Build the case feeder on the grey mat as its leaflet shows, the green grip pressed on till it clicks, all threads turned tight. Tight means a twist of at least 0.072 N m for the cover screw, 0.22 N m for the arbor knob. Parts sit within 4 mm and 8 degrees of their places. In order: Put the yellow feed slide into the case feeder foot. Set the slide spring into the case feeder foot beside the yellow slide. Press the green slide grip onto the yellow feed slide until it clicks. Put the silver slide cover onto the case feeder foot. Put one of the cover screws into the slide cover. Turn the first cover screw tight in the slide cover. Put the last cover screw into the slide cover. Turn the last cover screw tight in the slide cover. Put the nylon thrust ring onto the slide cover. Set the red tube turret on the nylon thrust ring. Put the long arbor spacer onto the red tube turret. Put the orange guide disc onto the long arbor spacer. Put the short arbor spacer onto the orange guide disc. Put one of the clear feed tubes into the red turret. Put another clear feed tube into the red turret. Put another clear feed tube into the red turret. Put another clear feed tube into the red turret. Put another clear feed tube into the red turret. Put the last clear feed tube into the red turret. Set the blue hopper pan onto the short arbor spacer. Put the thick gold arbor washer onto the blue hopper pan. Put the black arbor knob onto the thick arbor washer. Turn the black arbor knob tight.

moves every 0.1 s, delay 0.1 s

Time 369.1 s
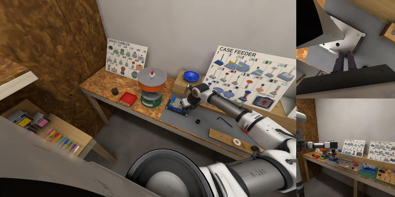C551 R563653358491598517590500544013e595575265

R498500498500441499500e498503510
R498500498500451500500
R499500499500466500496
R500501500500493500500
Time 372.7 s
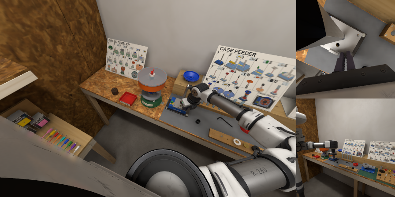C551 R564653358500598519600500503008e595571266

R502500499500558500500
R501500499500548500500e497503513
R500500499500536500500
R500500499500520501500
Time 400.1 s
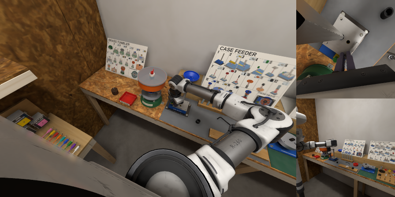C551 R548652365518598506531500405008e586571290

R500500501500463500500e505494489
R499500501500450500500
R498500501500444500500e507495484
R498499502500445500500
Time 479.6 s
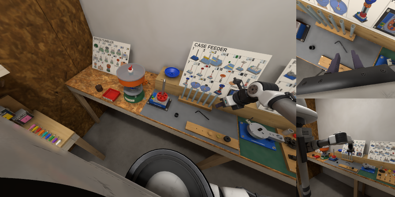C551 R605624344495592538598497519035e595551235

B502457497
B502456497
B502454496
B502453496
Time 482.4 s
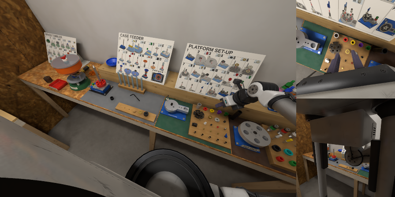C550 R604624345495592538598497519035e593551235

B501488499
B500491499
B500495499
hold
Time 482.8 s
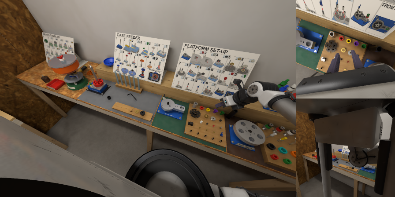C551 R604624344495592538598497519035e593551235

hold
hold
hold
hold
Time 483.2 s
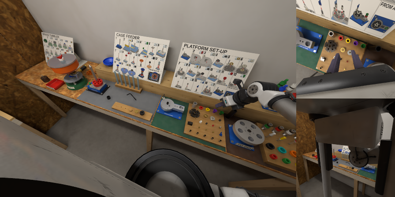C551 R604624344495592538598497519035e593551236

R512503500498498500500
R526506501495496499500
R540509501493495499500
R548511502492493499500e505513530
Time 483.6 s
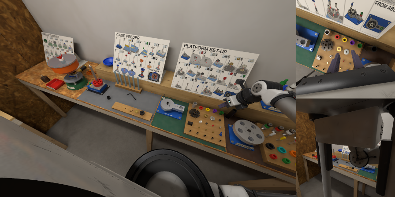C551 R611626345495594534597497523035e594553238

R553512501491493498500e504512536
R553512502490493498500e502513542
R550513502491493498500
R543516502492494498500
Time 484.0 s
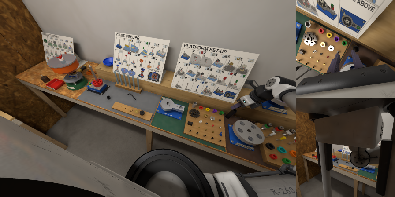C551 R633630345493598521594500533035e595559252

R527520502495496498500
R511521503
R503515502499500499500
hold
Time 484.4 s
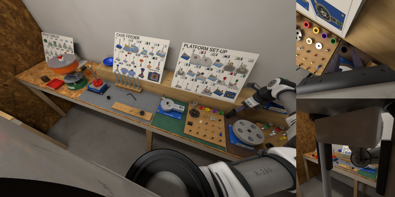C551 R642639346494599515592500538035e595567265

hold
hold
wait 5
R499500500
hold
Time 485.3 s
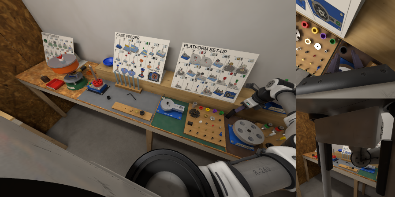C551 R642639346494599514593500538035e595567265

hold
hold
R496510501
R493519502501500501500e501506500
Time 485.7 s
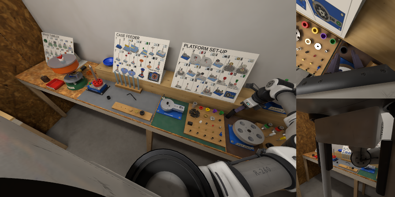C551 R642640347494599514593500538035e595568265

R494521502
R498515502
R499509502
R500504501
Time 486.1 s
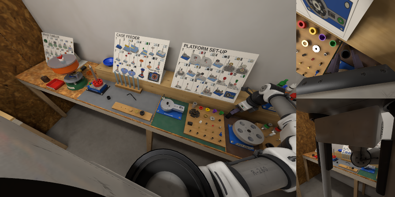C551 R640647347493599515593501538035e595571265

hold
R500500499500500500494
hold
hold
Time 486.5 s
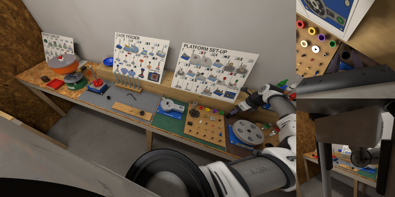C551 R640647347493599515593501538035e595571265

R500499500500500499494
hold
R501500500500500500494
hold
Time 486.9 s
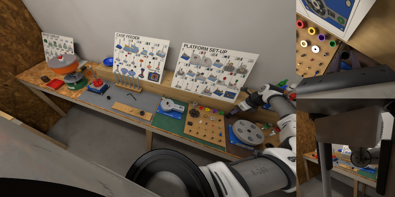C551 R640647347494599515593500538026e595571265

R500500501500500500494
hold
hold
hold
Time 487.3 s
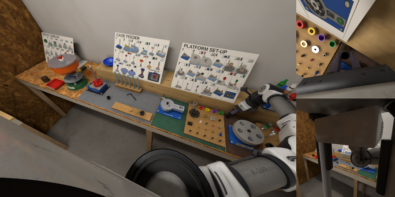C551 R640647347494599515593500538026e595571265

R501488498
R502475496
R502465495
R501463495500501501500e499479495
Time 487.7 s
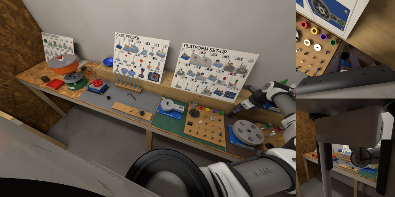C551 R641641346494599515593500538026e595569264

R502458496500505501500e498475496
R501452498500508500500e497473496
R500446500500511500500e496472498
R499443500500513500500e494470498
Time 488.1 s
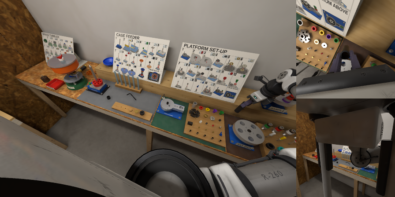C551 R641622345495599516595500530026e594559262

R497442500500514500500e493469499
R490446501500514500500e492469497
R473460503500512501500e494477489
R456476504500510501500e499490481
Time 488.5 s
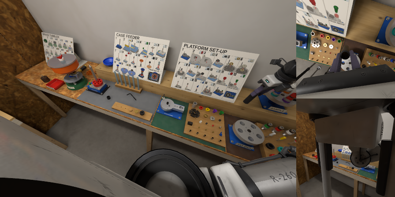C551 R636598346498599516600500509026e591544259

R446489505500507500500e502499479
R443496506500505500500e502502482
R442500506500505501500e502504488
R442501506500505501500e500500493
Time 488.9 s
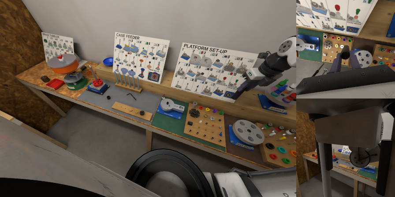C551 R613595348500599516600500500026e591544251

R441501506500505501500e500500497
R441500506500504501500e501503501
R442500506500504501500
R442500506500505501500e501503509
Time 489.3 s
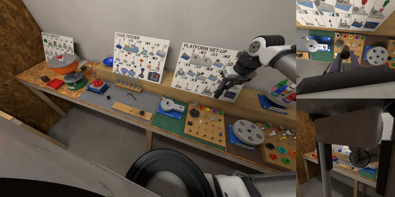C551 R592595350501599516600500494026e591543250

R441500506500505500500e501505514
R441501506500505500500e499501517
R442501506500505501500e496493519
R442500506500504501500e497498524
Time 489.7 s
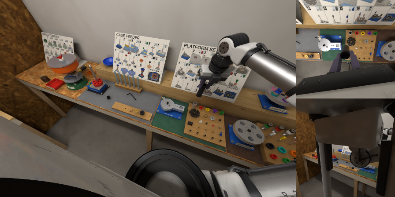C551 R565595352502599516599500485026e591543258

R442499505500504501500e497504529
R444500505500505500500
R453500505500504500500
R465500503500503501500e495501522
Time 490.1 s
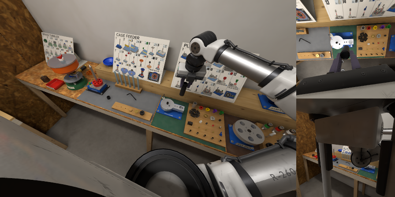C551 R543595355504599516598500479026e588542269

R481500501e499507513
Re500504505
hold
hold
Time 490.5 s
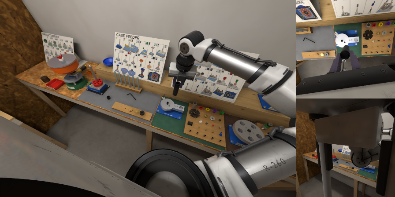C551 R538595355503599516597501478026e588544273

B500501500
B500503500
B501506500
B501510500
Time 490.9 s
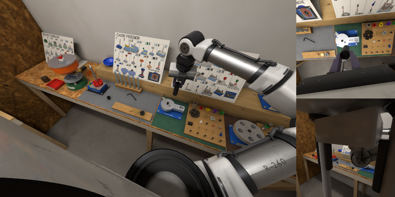C551 R538595355503599516597501478026e588544272

B502514500
B502517500
B503520500
B503523500
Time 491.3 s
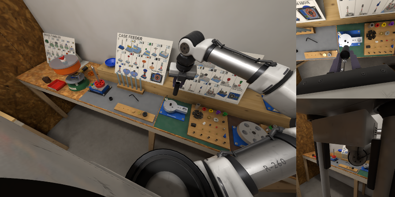C551 R538595355503599516597501478026e588544273

B503526500
B503529500
B503531500
B504534499
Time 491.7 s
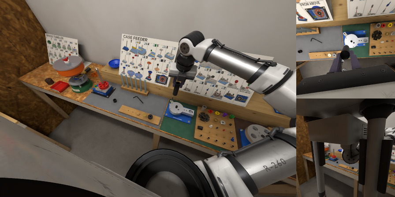C550 R538595355503599516597501478026e589544272

B505536499
B505539500
B505541500
B505542500
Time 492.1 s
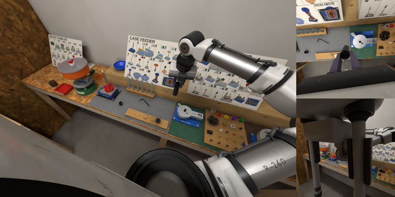C551 R538595355503599516597501478026e590544271

B505543500
B505545500
B505546499
B506547499
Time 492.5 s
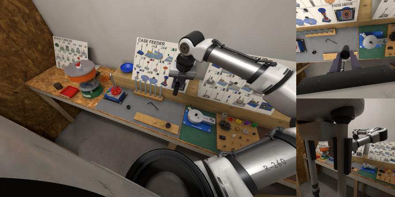C550 R538595355503599516597501478026e590544271

B506547500
B506548500
B505548500
B505547500
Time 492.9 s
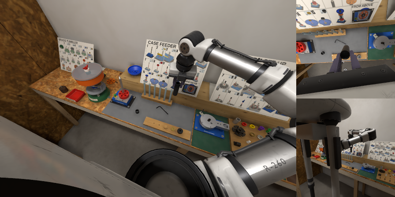C551 R538595355503599516597501478026e590544271

B505547500
B506546499
B506545499
B505543500
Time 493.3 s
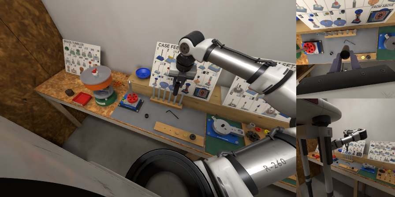C551 R538595355503599516597501478026e590544271

B505542500
B505541500
B505539500
B504537500
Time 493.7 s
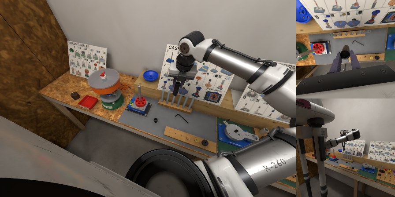C551 R538595355503599516597501478026e588544272

B504534500
B504531500
B503529500
B503526499
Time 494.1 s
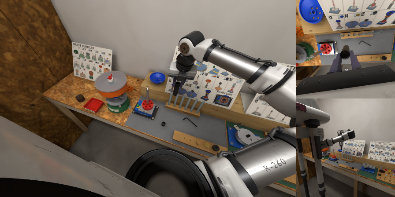C551 R538595355503599516597501478026e589544272

B503523499
B503520500
B502517500
B501513500
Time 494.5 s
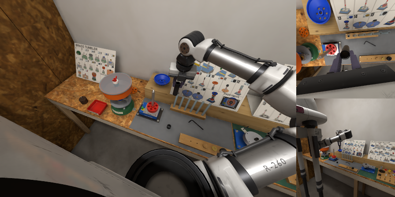C551 R538595355503599516597501478026e589544272

B501510500
B501506500
B500503500
hold
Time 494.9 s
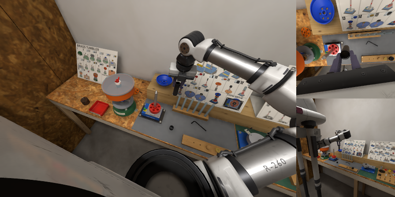C551 R538595355503599516597501478026e588544272

hold
hold
R500500501
hold
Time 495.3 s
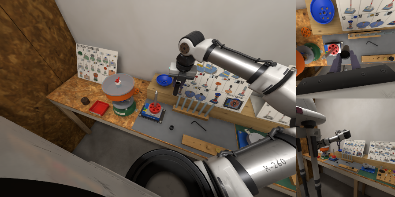C551 R538595355503599516597501478026e588544272

hold
hold
R488495500
R475489501
R462482502e490499527
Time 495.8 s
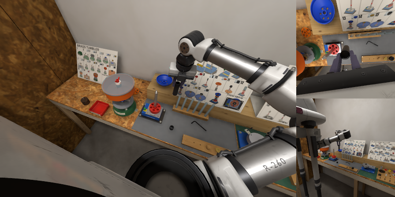C551 R535594355502599516597501478026e586542275

R457480502e488499531
R462483501
R472487501
R485492500
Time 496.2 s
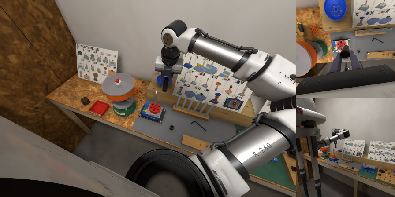C551 R521587356503599516597501478026e583541284

R495497500
hold
hold
hold
hold
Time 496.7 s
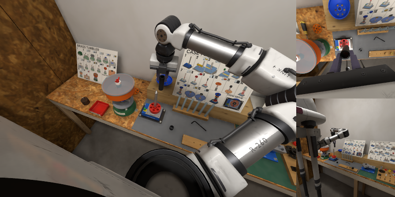C551 R517585356503599516597501478026e581540287

hold
R491501501
R484502501
R484505501
R490508500500500501500
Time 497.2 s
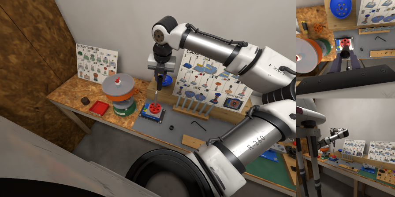C551 R514586356503599516597501478026e579540289

R495512500
R499514500
R500516501e501503500
R500516500e501503500
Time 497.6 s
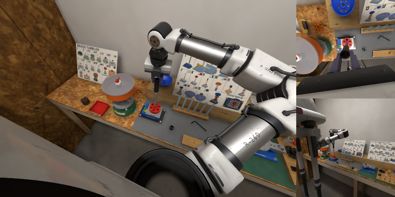C551 R511591356502599515597502478026e579542291

R500519500
R500524500
R500533500
R500540500e503516504
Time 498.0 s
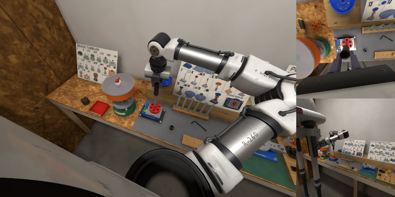C551 R511600356502599515597501478026e581546292

R500544500e502517505
R500543500e502517505
R499537500
R500529500
